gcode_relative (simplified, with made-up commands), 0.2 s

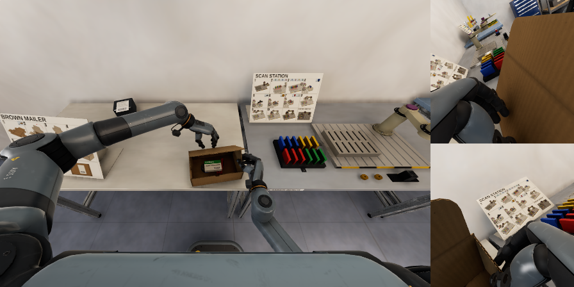R 474 -118 126, 72 57 -39, 66 -74 15, 9, tips 18 33 124, 25 60 125, 6 56 125, -13 52 120. L 540 35 146, -13 -11 -99, -17 98 -9, 31, tips 17 -23 124, 26 -70 125, 6 -71 125, -15 -70 121. Base. Head 0 51. Camera 126 1 672, 63 0 -78, 0 -100 0

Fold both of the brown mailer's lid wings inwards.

T1 G91 G1 X0.0 Y-2.5 Z-0.1 A0.0 B0.0 C0.0 S26.1
T1 M100 (thumb) -0.8 -10.4 -0.8
T1 M100 (index) 1.2 8.5 -1.1
T1 M100 (middle) 0.0 11.7 -0.1
T1 M100 (ring) -1.2 12.6 -0.1
